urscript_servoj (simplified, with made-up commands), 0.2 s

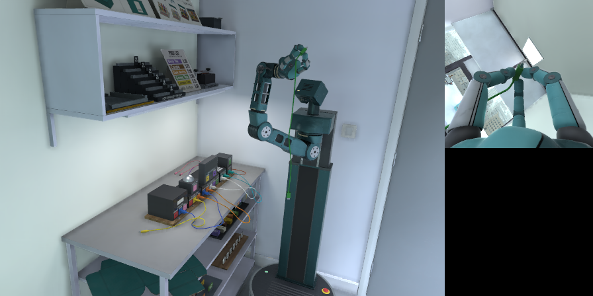R joints 34 107 82 98 -87 50, 484 1 1665, 70 50 51, 18 -81 55, 13, tips 0 -16 152, 11 7 151, -13 7 151. Torso joints 554. Base. Camera 1706 263 1671, -87 -40 -30, -43 90 4
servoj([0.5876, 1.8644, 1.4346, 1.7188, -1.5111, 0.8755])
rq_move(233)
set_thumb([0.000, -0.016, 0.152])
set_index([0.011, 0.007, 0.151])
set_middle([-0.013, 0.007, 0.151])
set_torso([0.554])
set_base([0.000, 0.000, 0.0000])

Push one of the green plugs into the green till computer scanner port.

servoj([0.5821, 1.8622, 1.4290, 1.7140, -1.5137, 0.8693])
rq_move(255)
set_thumb([0.000, -0.009, 0.149])
set_index([0.011, 0.002, 0.150])
set_middle([-0.010, 0.002, 0.149])
set_base([-0.044, 0.000, -0.0006])
